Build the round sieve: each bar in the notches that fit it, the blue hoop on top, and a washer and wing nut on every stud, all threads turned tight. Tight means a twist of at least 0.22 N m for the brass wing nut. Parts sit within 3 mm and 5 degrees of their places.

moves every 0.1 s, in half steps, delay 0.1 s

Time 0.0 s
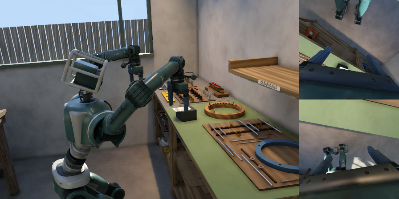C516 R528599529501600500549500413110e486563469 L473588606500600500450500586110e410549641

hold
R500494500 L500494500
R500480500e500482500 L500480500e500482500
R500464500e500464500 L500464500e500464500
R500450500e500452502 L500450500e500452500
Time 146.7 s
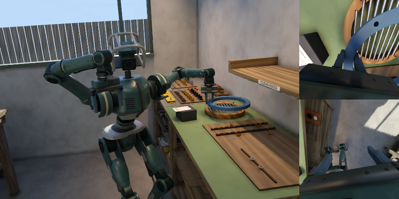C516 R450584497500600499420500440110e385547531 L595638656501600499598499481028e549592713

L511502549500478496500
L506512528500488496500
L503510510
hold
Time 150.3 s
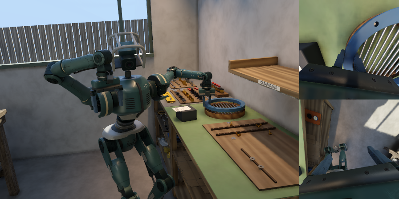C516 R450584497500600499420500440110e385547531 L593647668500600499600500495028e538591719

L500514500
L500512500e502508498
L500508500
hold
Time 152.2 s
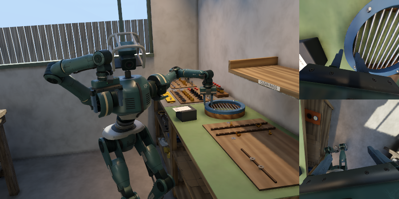C516 R450584497500600499420500440110e385547531 L594642659500600500599500483037e545592715

L509504385500546500500
L509514387500546500500
L509522387498546500500
L511528387498546500500
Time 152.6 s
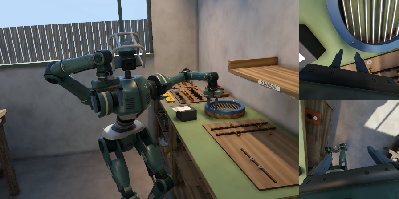C516 R450584497500600499420500440110e385547531 L596643636500600500588500453037e564595703

L511530387500544500500
L509524389500544498500
L509516387500546498500
L511508387500546498500
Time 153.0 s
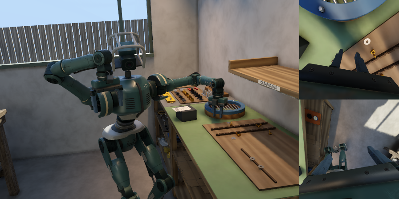C516 R450584497500600499420500440110e385547531 L599648613500600500568500427037e578601684

L511502385498546500500e535516392
L511500385498546500500e527506388
L511500385500548498500
L509500387500546498500
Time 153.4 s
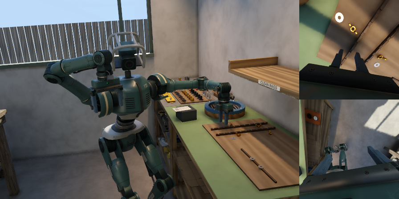C516 R450584497500600499420500440110e385547531 L602649589499600500540500408037e586604661

L509500389500544498500
L510500399498540498500
L509500415498534500500
L508500437498526500500
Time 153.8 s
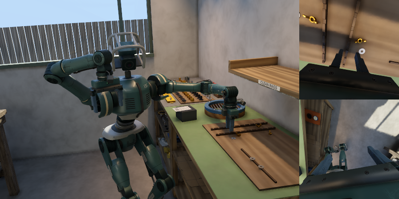C516 R450584497500600499420500440110e385547531 L604649566500600501509501400037e587605638

L506500460500518498500
L503500480
hold
hold
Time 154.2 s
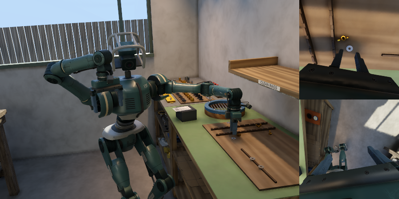C516 R450584497500600499420500440110e385547531 L605649557500600501495501400037e585604628

hold
hold
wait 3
L500500502
hold
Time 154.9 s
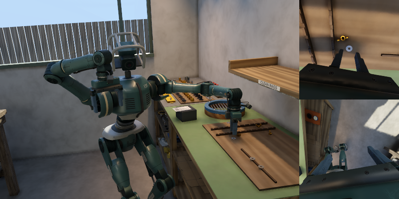C516 R450584497500600499420500440110e385547531 L605649557500600500496500400037e585604628

hold
hold
L502514500
L504528500
L504536502500500502500
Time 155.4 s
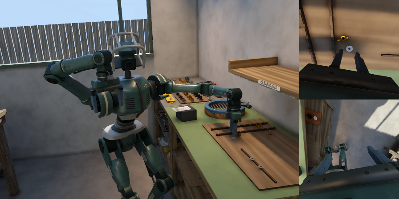C516 R450584497500600499420500440110e385547531 L605650557500600500496500400037e586605628

L502532502
L500528500
L500522500
L500514500
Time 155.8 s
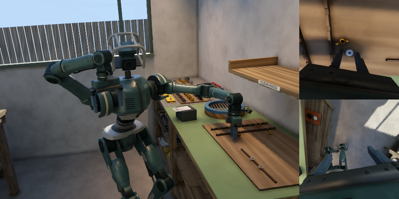C516 R450584497500600499420500440110e385547531 L606656557499600500496500400037e585608629

hold
hold
L500504500500500500481
hold
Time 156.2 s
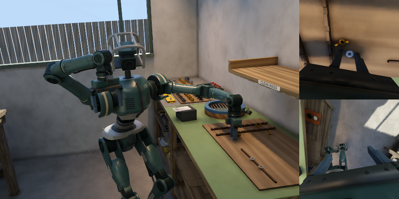C516 R450584497500600499420500440110e385547531 L606658557500600500496500400037e585608629

hold
hold
hold
hold
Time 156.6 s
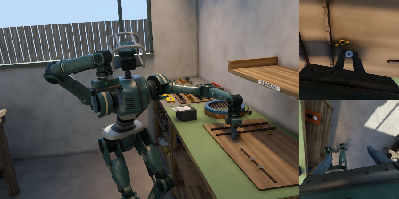C516 R450584497500600499420500440110e385547531 L606658557500600500496500400023e585608629

L500504498498500500494
hold
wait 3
L500484502
L498464506
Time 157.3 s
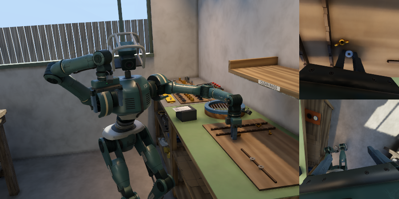C516 R450584497500600499420500440110e385547531 L606658557500600500496500400023e585608629

L494452524500496500500
L487458549500492500500
L485472575500486500500
L482482593500484502500
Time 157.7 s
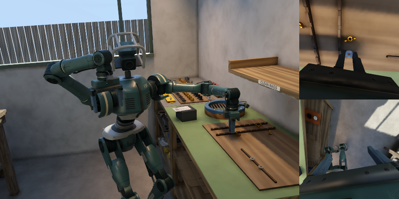C516 R450584497500600499420500440110e385547531 L604649564501600499500499400023e587605634

L480490603502482502500
L481490607502480502500
L481490609502480502500
L483488609500482502500
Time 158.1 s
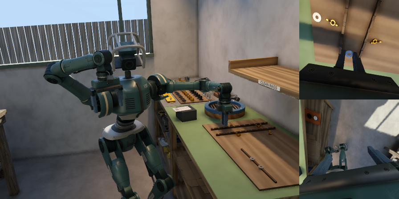C516 R450584497500600499420500440110e385547531 L600647585500600500513500401023e587605655

L487488609500482502500
L489490609500482502500
L493490609502480500500
L495490609502480500500
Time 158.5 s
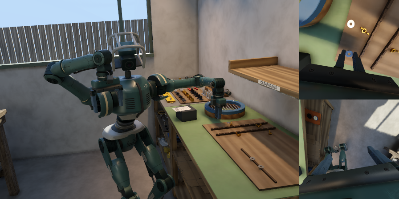C516 R450584497500600499420500440110e385547531 L596645608500600499526499403023e581602677

L497488610502482500500
L499488608500482500500
L499490608500482500500e431482580
L503492608500482502500
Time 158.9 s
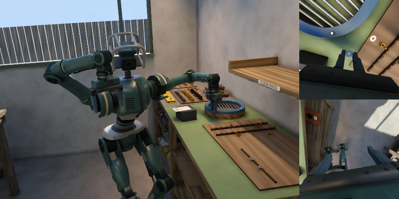C516 R450584497500600499420500440110e385547531 L595642630501600499539499408023e569596697

L505492610502482502500
L507494610502480500500
L509496610502480500500
L511496608500482500500e428496543
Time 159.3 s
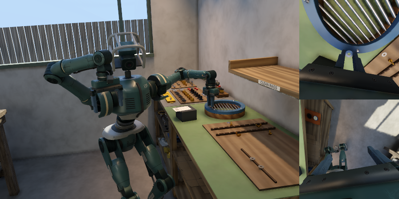C516 R450584497500600499420500440110e385547531 L596641653500600500551500414023e553593711

L513496607500482500500e432500536
L515498609502482498500e440498528
L516498599502484500500e453494519
L515498587502484500500e463498514
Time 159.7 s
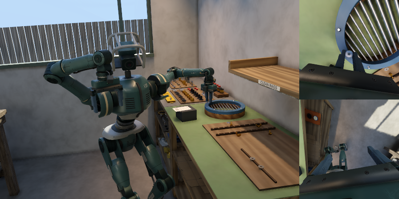C516 R450584497500600499420500440110e385547531 L598640675500600500562500421023e539592718

L512500563500488500500
L508504540500494500500
L505504518502498500500
hold
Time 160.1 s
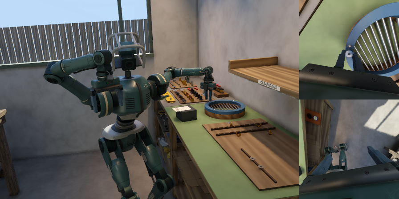C516 R450584497500600499420500440110e385547531 L600641687500600499567500426023e534592720

L500500500
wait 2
L506506506
L511510511
L513512515498498500500
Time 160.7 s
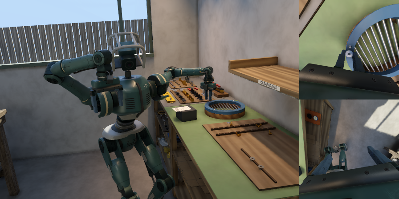C516 R450584497500600499420500440110e385547531 L600641687500600500567500426023e534592720

L513510513
L508506507
hold
L500504500
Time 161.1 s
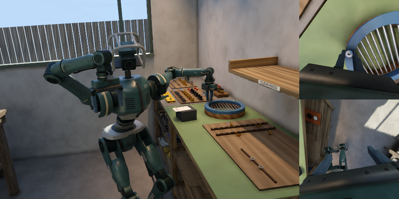C516 R450584497500600499420500440110e385547531 L603643690500600499568500427023e534592720

L500508500
L500510500
L500508500
L500508500
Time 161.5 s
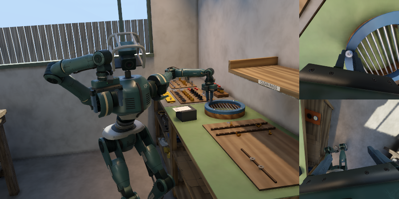C516 R450584497500600499420500440110e385547531 L603644690500600499568500427023e534592720

L500508500
hold
hold
hold
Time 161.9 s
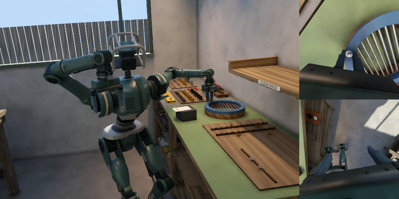C516 R450584497500600499420500440110e385547531 L603646690500600499568500427023e534592720

hold
hold
L500500500500500500510
L500500500500500500507
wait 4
L498484492500504500500
